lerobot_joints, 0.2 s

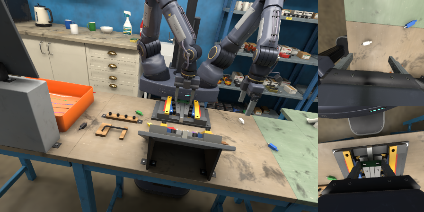R joints -42 39 3 117 -28 40 69, 312 29 66, 3 0 -100, 2 100 0, 60. L joints 17 10 6 122 -28 47 -82, 346 299 101, 0 -1 -100, 100 0 0, 108. Torso joints 579. Base. Camera 1085 -26 487, -85 -6 -52, -14 99 10
{"right_j1.pos": -41.8, "right_j2.pos": 39.1, "right_j3.pos": 2.9, "right_j4.pos": 117.3, "right_j5.pos": -27.8, "right_j6.pos": 39.9, "right_j7.pos": 69.0, "right_grip.pos": 54, "left_j1.pos": 17.0, "left_j2.pos": 10.2, "left_j3.pos": 5.7, "left_j4.pos": 122.1, "left_j5.pos": -28.2, "left_j6.pos": 47.2, "left_j7.pos": -82.3, "left_grip.pos": 98, "t1.pos": 579.2, "forward.pos": 0.0, "left.pos": 0.0, "turn_left.pos": 0.0}

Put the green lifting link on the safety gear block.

{"right_j1.pos": -41.9, "right_j2.pos": 39.8, "right_j3.pos": 2.5, "right_j4.pos": 117.4, "right_j5.pos": -28.1, "right_j6.pos": 38.9, "right_j7.pos": 69.3, "right_grip.pos": 45, "left_j1.pos": 17.0, "left_j2.pos": 10.2, "left_j3.pos": 5.7, "left_j4.pos": 122.1, "left_j5.pos": -28.2, "left_j6.pos": 47.2, "left_j7.pos": -82.3, "left_grip.pos": 98, "t1.pos": 579.2, "forward.pos": 0.0, "left.pos": 0.0, "turn_left.pos": 0.0}
